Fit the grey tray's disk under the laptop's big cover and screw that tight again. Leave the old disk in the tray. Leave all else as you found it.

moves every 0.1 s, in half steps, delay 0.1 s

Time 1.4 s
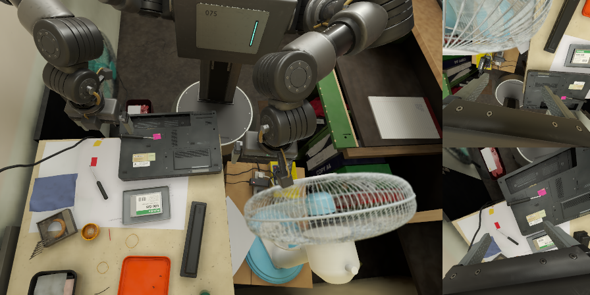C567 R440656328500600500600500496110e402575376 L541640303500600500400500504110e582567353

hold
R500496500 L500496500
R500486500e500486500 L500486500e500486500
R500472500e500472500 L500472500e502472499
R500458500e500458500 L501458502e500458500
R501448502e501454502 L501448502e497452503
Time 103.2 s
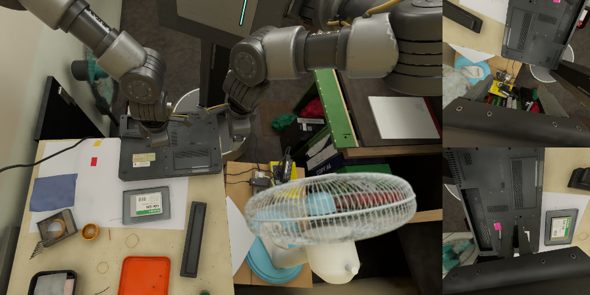C567 R475668325499600500539500408010e433557346 L526651329500600500488500599092e572544310

R500506500
hold
hold
R500500500
R500494500501508497500
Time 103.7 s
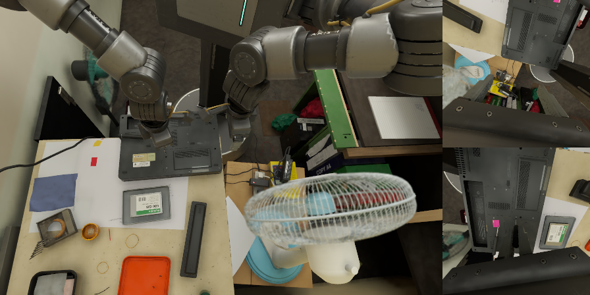C567 R475668325499600500542500409010e433557346 L526651329500600500488500599092e572544310

R502494499499550498500
R502494499500596500500
R500498500500622500500
R500500500500628500500
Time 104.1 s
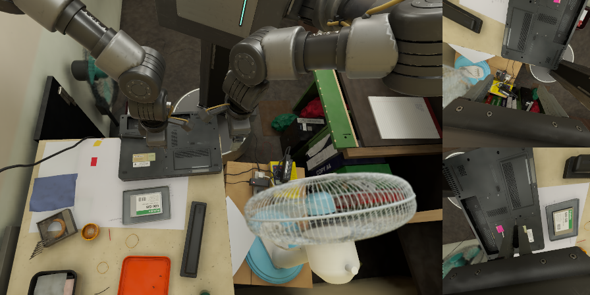C567 R475667325500600500489500401010e430559346 L526651328500600500488500599092e572544310

R498502501500628500500
R498500501500630500500e488520497
R500500500500630500500
R500500500501628502500
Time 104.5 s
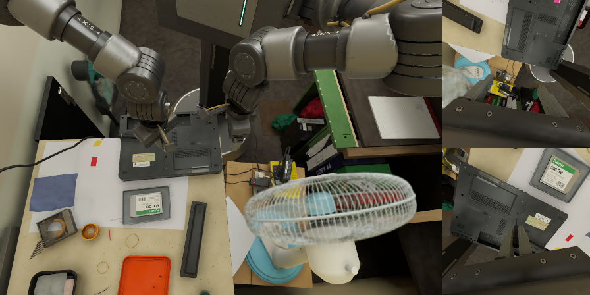C567 R475667325500600500415500447010e427564345 L526651328500600500488500599092e572544310

R500500500501628502500
R500500500500630500500e490520498
R500500500498630501500
R498500501500628500500
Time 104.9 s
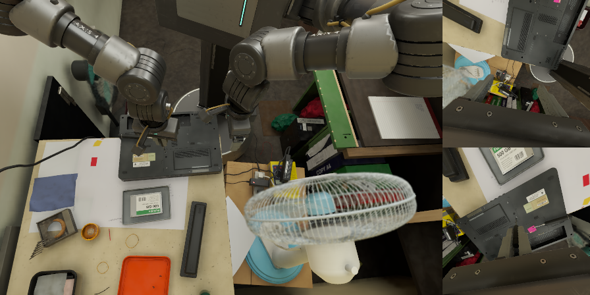C567 R475667325500600500406500533010e425568345 L526651328500600500488500599092e572544310

R501500502500628500500
R500500500500626500500e490520498
R500500500500628500500
R500500500500630500500e497510499
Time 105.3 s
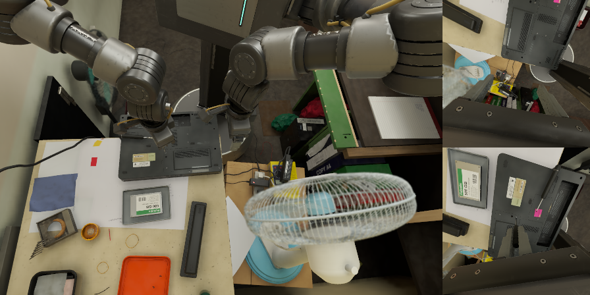C567 R475667325500600500456500590010e423572344 L526651328500600500488500599092e572544310

R501500502500628500500e504496500
R501500502500628500500
R501500502500630500500e500498500
R500500500500630500500e504492500
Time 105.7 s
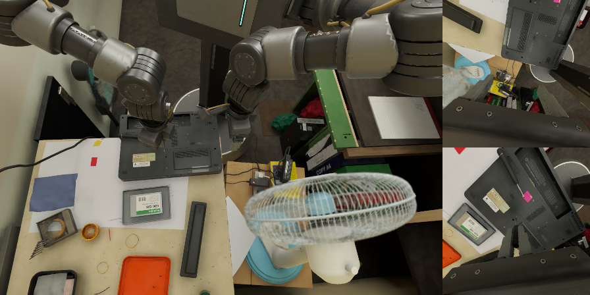C567 R475667325500600500554500584010e422574344 L526651328500600500488500599092e572544310

R500500500500628500500
R500504500500622500500
R500508500500580500500
R500508500500532500500
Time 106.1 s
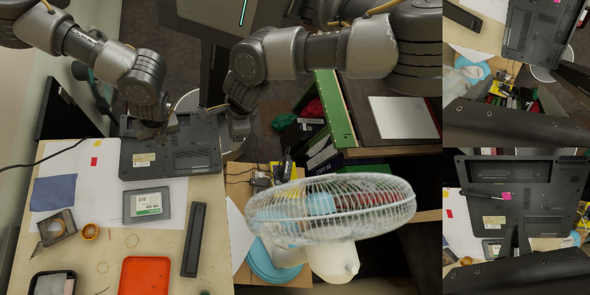C567 R475668325500600500597500523010e422576344 L526651328500600500488500599092e572544310

R500506500
R501504502500500500500
hold
hold
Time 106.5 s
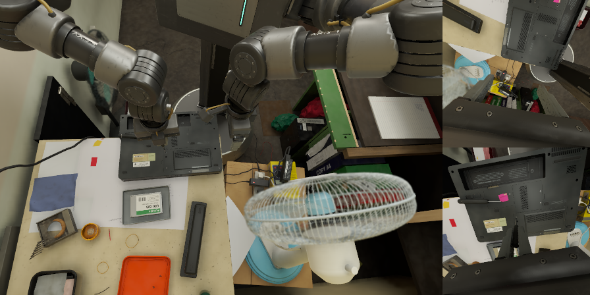C567 R475668325500600500598501520010e422576344 L526651329500600500488500599092e572544310

R498506501502450499500e503490501
R498506501502400499500
R498506501500372500500
R501506502500370500500e513478501
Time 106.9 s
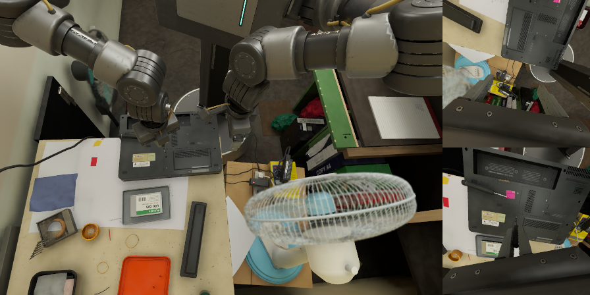C567 R475668325500600500581500559010e422574344 L526651329500600500488500599092e572544310

R500506500500370500500
R500506500500370500500
R500506500500370500500
R500506500500368500500e516478502
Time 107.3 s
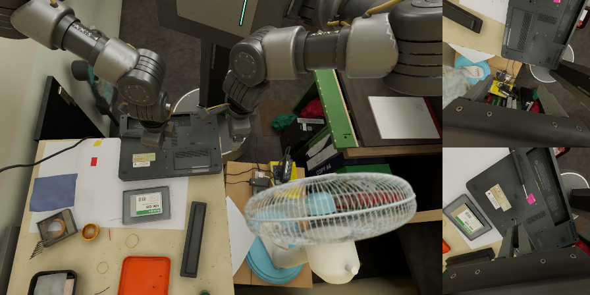C567 R475668325500600500505500600010e424570344 L526651329500600500488500599092e572544310

R500506500500368500500
R500506500500370500500
R500506500500370500500e518480501
R500506500500368500500
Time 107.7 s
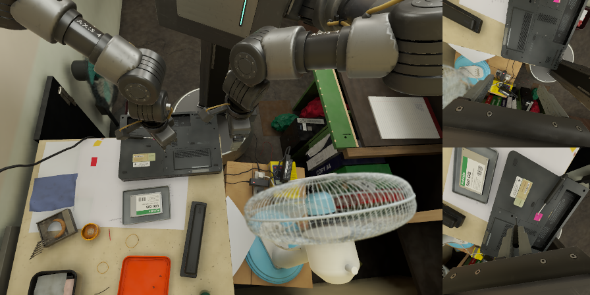C567 R475668325500600500418500557010e428564345 L526651329500600500488500599092e572544310

R500506500500368500500
R500506500500370500500
R500506500500368500500e519480503
R500506500499368498500
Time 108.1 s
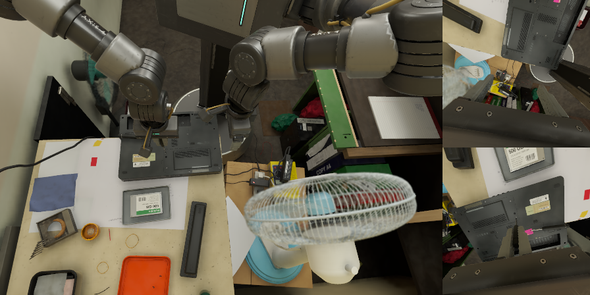C567 R475668325500600501405500470010e431559346 L526651329500600500488500599092e572544310

R500506500500370500500
R500506500500370500500e506496499
R500506500500368500500
R500506500499368498500e497506499
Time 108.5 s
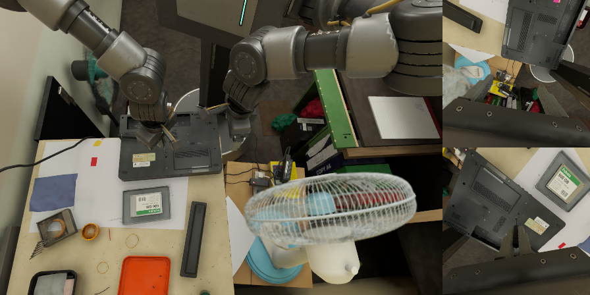C567 R475668325499600500453500412010e433557346 L526651329500600500488500599092e572544310

R500506500499370498500
R500506500500378500500
R500506500500418500500
hold
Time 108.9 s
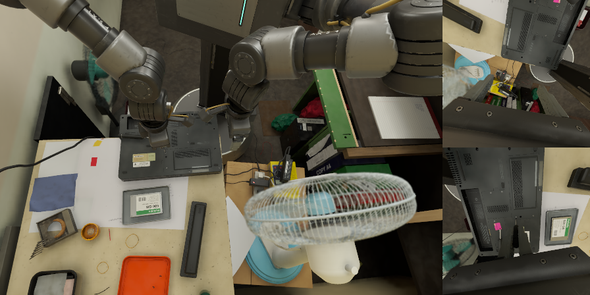C567 R475668325500600500536500407010e434556346 L526651329500600500488500599092e572544310

hold
hold
R500500500
R502494499500506500500
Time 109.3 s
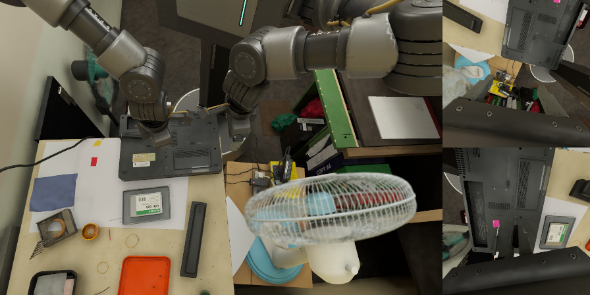C567 R475668325500600500542500409010e435555346 L526651329500600500488500599092e572544310

R502494499500548500500
R500496500500596500500
R498500501500622500500
R500500500500626500500
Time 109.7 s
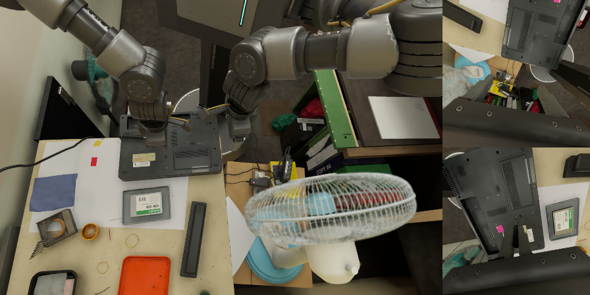C567 R475667325500600500500500400010e433557346 L526651328500600500488500599092e572544310

R500500500500630500500
R500500500500628500500e486518498
R500500500500628500500
R500500500498628501500
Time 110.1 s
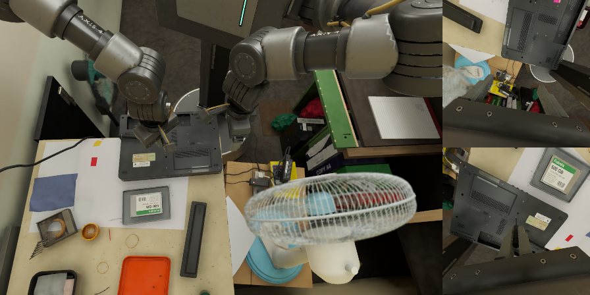C567 R475667325500600500422500437010e429562346 L526651328500600500488500599092e572544310

R498500501500630500500
R498500501500628500500e488520497
R500500500500630500500
R500500500501628502500
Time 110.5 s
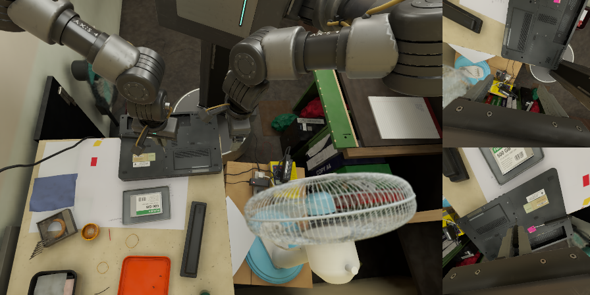C567 R475667325500600500406500533010e425567345 L526651328500600500488500599092e572544310

R501500502500628500500
R500500500500630500500e490520498
R500500500500630500500
R500500500500628500500
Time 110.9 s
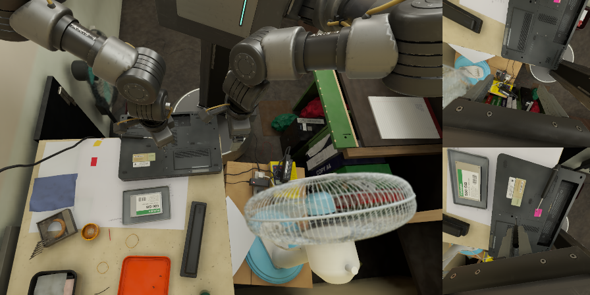C567 R475667325500600500467500594010e423571344 L526651328500600500488500599092e572544310

R501500502500628500500e495520498
R501500502500630500500e504496500
R500500500500630500500
R501500502500628500500e497508499
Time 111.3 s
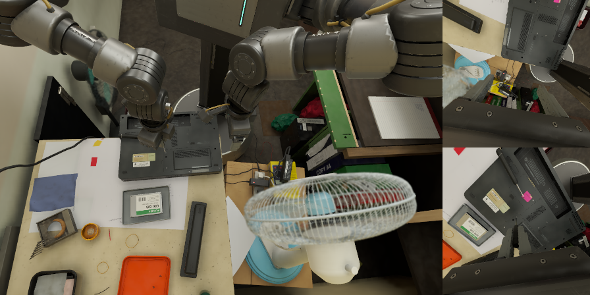C567 R475667325500600500553500585010e423573344 L526651328500600500488500599092e572544310

R501502502500630500500
R500504500500620500500e502500499
R499508498500578500500e504490500
R500506500500532500500e504490500
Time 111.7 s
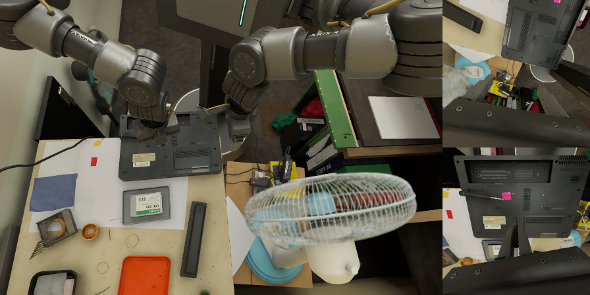C567 R475668325500600500596500527010e422575344 L526651328500600500488500599092e572544310

R501506502
hold
hold
R498506501502448499500
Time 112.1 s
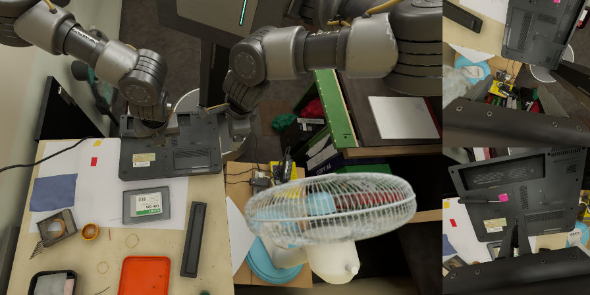C567 R475668325499600500598501520010e423573344 L526651329500600500488500599092e572544310

R498506501502400499500
R498508501500372500500e512482501
R498506501500370500500e510478502
R500506500500368500500
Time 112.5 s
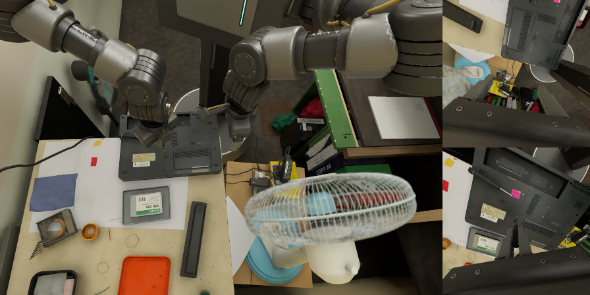C567 R475668325500600500565500576010e424571344 L526651329500600500488500599092e572544310

R500506500501370502500e515480500
R500506500501370502500
R500506500500370500500
R499506498500370500500e514480502
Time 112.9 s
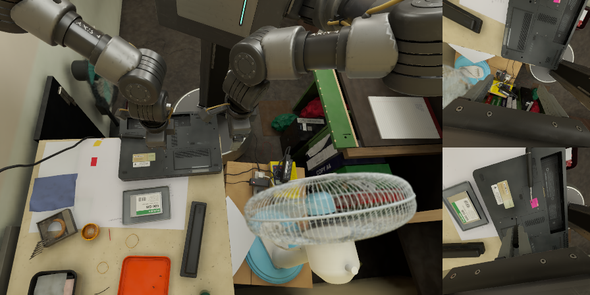C567 R475668325500600500471500596010e427566345 L526651329500600500488500599092e572544310

R499506498500370500500
R499506498500366500500
R500506500500368500500e519478503
R500506500500368500500
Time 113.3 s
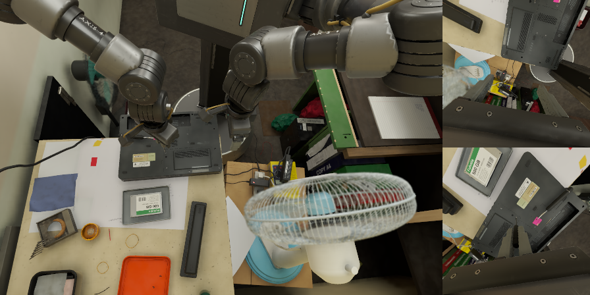C567 R475668325500600501411500546010e429562345 L526651329500600500488500599092e572544310

R500506500500370500500
R500506500499368498500e521478504
R500506500499370498500e507494501
R500506500499370498500
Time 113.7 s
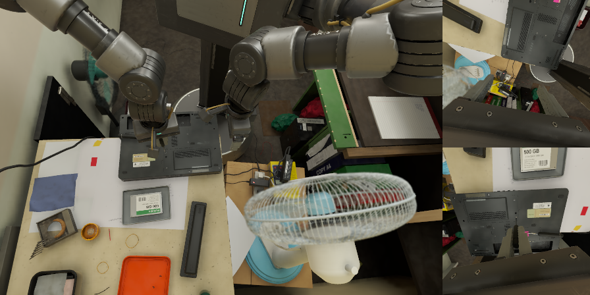C567 R475668325500600501414500450010e433557346 L526651329500600500488500599092e572544310

R500506500500370500500e502502499
R500506500500370500500e501506497
R500506500500370500500
R500506500499370498500e495508498
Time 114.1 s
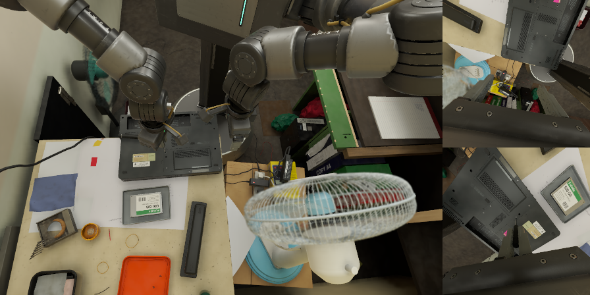C567 R475668325499600500474500404010e433557346 L526651329500600500488500599092e572544310

R500506500499376498500
R500506500500420500500
R500506500500464500500
hold
